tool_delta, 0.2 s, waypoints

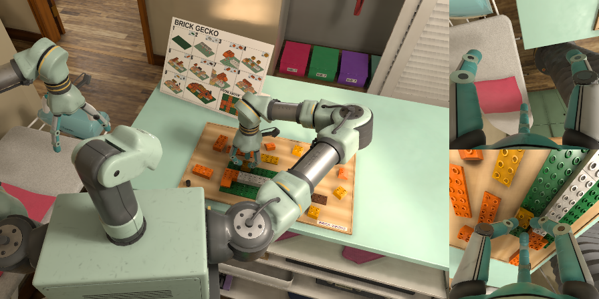R 84 911 732, 0 100 0, -28 0 -96, 23, tips 0 -20 147, 17 10 147, -17 10 147. L -410 735 702, 0 100 0, 100 0 7, 142, tips 0 82 147, 71 -41 147, -71 -41 147. Base. Camera 970, 1 76 65, 100 -2 0

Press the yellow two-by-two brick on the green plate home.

R500500500500500500490t500505500i495497500m505497500 L500500500 B500500500
